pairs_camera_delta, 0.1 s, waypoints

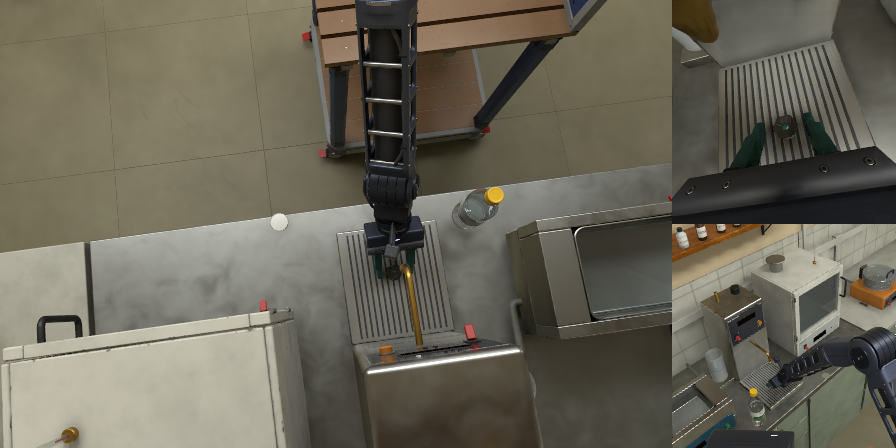R 122 95 1061, 9 75 65, -99 14 -2, 53. Camera 1107, 0 -16 -99

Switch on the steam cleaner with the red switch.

position x=+2 y=-37 z=-37 rotation rx=+0.0 ry=-0.2 rz=+0.0 grip=-11
